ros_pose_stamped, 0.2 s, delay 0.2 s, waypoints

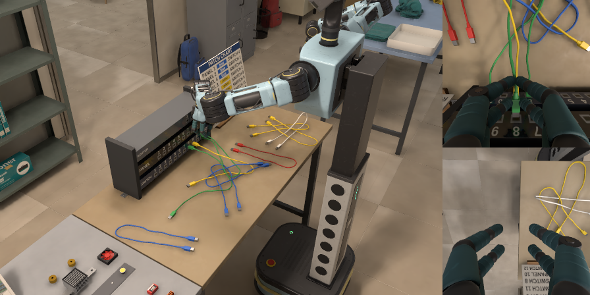R 272 -422 236, 0 0 -100, 0 100 0, 37, tips 19 -27 131, 19 27 131, -19 27 131, -19 -27 131. L 494 172 135, 0 0 -100, 2 100 0, 0, tips 18 5 132, 19 -8 132, -19 -12 130, -19 11 130. Base. Camera -419 1483 1219, 43 -69 -59, -85 -53 0
right_pose: {position: {x: 0.2719, y: -0.4220, z: 0.2356}, orientation: {x: 0.002, y: -1.000, z: -0.002, w: 0.001}}
right_gripper: {position: 0.0375}
right_thumb: {thumb_x: 0.0186, thumb_y: -0.0270, thumb_z: 0.1311}
right_index: {index_x: 0.0186, index_y: 0.0267, index_z: 0.1308}
right_middle: {middle_x: -0.0186, middle_y: 0.0267, middle_z: 0.1308}
right_ring: {ring_x: -0.0186, ring_y: -0.0267, ring_z: 0.1308}
left_pose: {position: {x: 0.4938, y: 0.1725, z: 0.1354}, orientation: {x: 0.010, y: 1.000, z: 0.001, w: 0.000}}
left_gripper: {position: 0.0000}
left_thumb: {thumb_x: 0.0183, thumb_y: 0.0054, thumb_z: 0.1319}
left_index: {index_x: 0.0186, index_y: -0.0084, index_z: 0.1319}
left_middle: {middle_x: -0.0186, middle_y: -0.0119, middle_z: 0.1302}
left_ring: {ring_x: -0.0186, ring_y: 0.0111, ring_z: 0.1302}
base: {forward: 0.0000, left: 0.0000, turn_left: 0.000}

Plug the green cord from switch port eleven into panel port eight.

right_pose: {position: {x: 0.2718, y: -0.4218, z: 0.2357}, orientation: {x: 0.002, y: -1.000, z: -0.002, w: 0.001}}
right_gripper: {position: 0.0376}
right_thumb: {thumb_x: 0.0186, thumb_y: -0.0276, thumb_z: 0.1313}
right_index: {index_x: 0.0186, index_y: 0.0273, index_z: 0.1315}
right_middle: {middle_x: -0.0186, middle_y: 0.0273, middle_z: 0.1314}
right_ring: {ring_x: -0.0186, ring_y: -0.0273, ring_z: 0.1314}
left_pose: {position: {x: 0.5054, y: 0.1725, z: 0.1349}, orientation: {x: 0.014, y: 1.000, z: 0.001, w: 0.001}}
left_thumb: {thumb_x: 0.0184, thumb_y: -0.0279, thumb_z: 0.1073}
left_index: {index_x: 0.0186, index_y: 0.0367, index_z: 0.0923}
left_middle: {middle_x: -0.0186, middle_y: 0.0293, middle_z: 0.0974}
left_ring: {ring_x: -0.0186, ring_y: -0.0306, ring_z: 0.0964}
base: {forward: 0.0003, left: 0.0000, turn_left: -0.001}
